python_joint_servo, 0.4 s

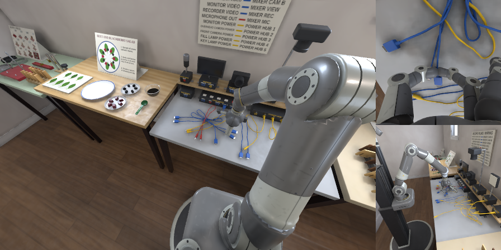R joints 3 23 12 114 -21 47 13, 552 61 31, 5 -1 -100, 98 -19 5, 0, tips 0 -13 158, 30 119 161, 0 6 161, -30 120 161. Torso joints 659. Base. Head 16 52. Camera 12 177 701, 59 17 -79, 28 -96 0
arm.servo_j([0.052, 0.400, 0.214, 1.997, -0.365, 0.823, 0.233])
arm.gripper.move(0.000)
arm.move_thumb(0.000, -0.013, 0.158)
arm.move_index(0.030, 0.119, 0.161)
arm.move_middle(0.000, 0.006, 0.161)
arm.move_ring(-0.030, 0.120, 0.161)
torso.move(0.659)
base.move(0.000, 0.000, 0.000)
head.move(0.281, 0.906)

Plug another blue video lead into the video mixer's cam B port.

arm.servo_j([0.053, 0.389, 0.215, 1.993, -0.366, 0.841, 0.224])
arm.move_thumb(0.000, -0.002, 0.152)
arm.move_index(0.030, 0.107, 0.170)
arm.move_middle(0.000, -0.011, 0.149)
arm.move_ring(-0.030, 0.106, 0.170)
head.move(0.282, 0.906)
